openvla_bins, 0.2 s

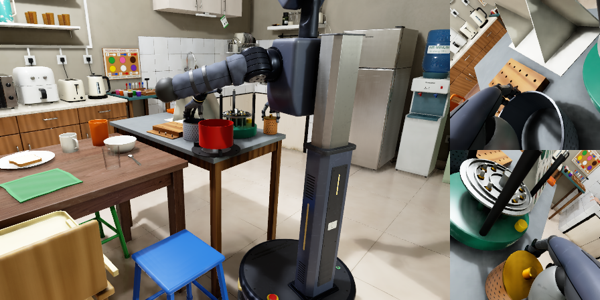R 254 -170 1640, 0 95 32, -73 -22 65, 70, tips 15 5 125, 24 91 126, 7 89 125, -10 40 62, -21 40 56. L -147 -146 1548, -1 95 32, 51 28 -81, 96, tips 16 25 116, 21 -118 117, 4 -119 118, -13 -115 117, -28 -109 99. Base. Camera 1248, 0 -95 -32

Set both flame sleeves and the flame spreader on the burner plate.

128 115 123 128 128 128 146 128 128 128 128 128 128 128 128 128 128 128 127 128 128 127 128 115 124 128 128 128 255 128 128 128 128 128 128 128 128 128 128 128 128 128 128 128 128 128 128
